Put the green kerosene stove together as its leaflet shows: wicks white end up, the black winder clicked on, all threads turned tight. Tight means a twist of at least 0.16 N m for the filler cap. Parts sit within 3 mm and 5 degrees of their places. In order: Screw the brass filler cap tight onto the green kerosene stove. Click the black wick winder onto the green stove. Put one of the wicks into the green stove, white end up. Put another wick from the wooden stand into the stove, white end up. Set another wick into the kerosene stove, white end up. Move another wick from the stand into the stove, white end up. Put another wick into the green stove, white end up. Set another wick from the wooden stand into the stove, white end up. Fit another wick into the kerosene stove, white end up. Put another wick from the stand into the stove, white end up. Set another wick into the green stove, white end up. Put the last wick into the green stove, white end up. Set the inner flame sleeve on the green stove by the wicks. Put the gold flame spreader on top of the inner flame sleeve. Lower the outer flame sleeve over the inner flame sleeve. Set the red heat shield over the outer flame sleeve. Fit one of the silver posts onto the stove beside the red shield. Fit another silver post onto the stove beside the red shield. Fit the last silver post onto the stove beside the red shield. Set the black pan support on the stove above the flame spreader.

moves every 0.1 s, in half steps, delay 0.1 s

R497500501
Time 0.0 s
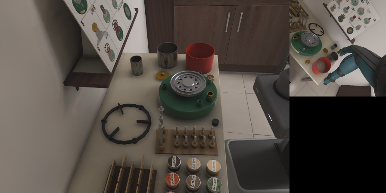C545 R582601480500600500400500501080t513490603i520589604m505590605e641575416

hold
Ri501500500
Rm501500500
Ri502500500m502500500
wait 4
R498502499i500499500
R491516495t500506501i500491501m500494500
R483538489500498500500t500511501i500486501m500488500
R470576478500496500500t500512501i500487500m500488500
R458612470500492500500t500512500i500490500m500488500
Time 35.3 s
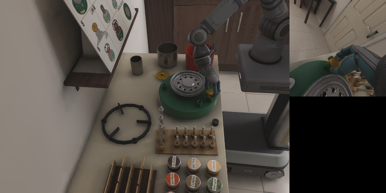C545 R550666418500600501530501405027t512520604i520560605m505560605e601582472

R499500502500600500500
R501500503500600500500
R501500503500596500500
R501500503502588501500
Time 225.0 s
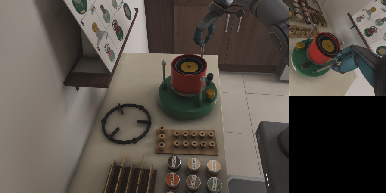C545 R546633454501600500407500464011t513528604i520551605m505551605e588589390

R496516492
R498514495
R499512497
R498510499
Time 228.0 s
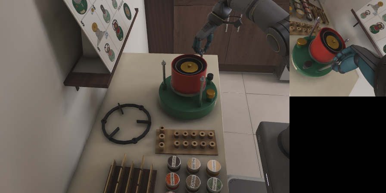C545 R546643453500600500407500464011t513527604i520551605m505551605e586589390

R500466500t500499500i500502500m500502500
R500458500t500498500i500502500m500502500
R500458500t500497500i500504500m500503500
R500474500t500494500i500506500m500506500
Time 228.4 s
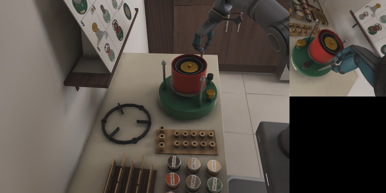C545 R546638453500600500407500464015t513525605i520553605m505553605e587589390

R498486499m500506500
hold
hold
Rt500499500i500501500
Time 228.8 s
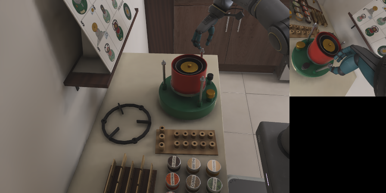C545 R546635453501600500407500464026t513520605i520559605m506559605e587589390

hold
Rt500499500i500502500m500499500
Rt500493501i499509501m499493497
Rt500482501i497519501m499480481
Rt500475499i495523499m499480468
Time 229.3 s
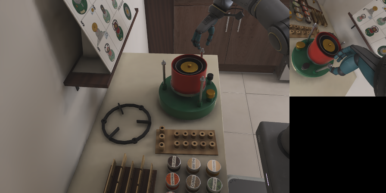C545 R546635453501600500407500464030t513518605i520562606m505558604e587589390

Rt500477498i495520498m501487467
Ri495511497m501496479
Rm501498491
Rm500499495
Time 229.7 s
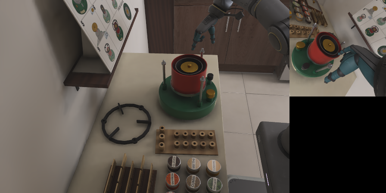C545 R546635453501600500407500464058t512491604i514587604m505537568e587589390

Ri500501500m500500496
Rt500504501i500497501
R491492495t500507502i500491502
R478482484499502502500t500504501i500495501
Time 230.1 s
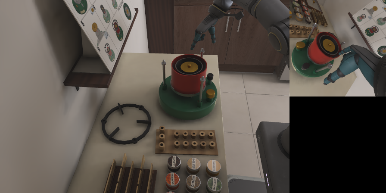C545 R546635453501600500407500464059t512490603i513588604m505537562e587589390

R449474460499506502500t500504501i500496501
R417474436499512504500t500502500i500501500
R389482413498516506500i500499500
R374492401498520506500i501500500
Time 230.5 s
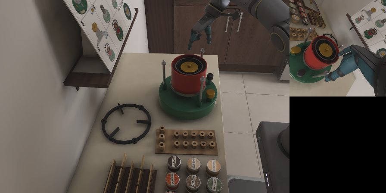C545 R539632448500600499406500467051t513496605i513582605m505537562e587586386

R369504397499522508500i500499500
R369514397499524508500i500501500e491486437
R371528398499524508500
R372544400499524508500
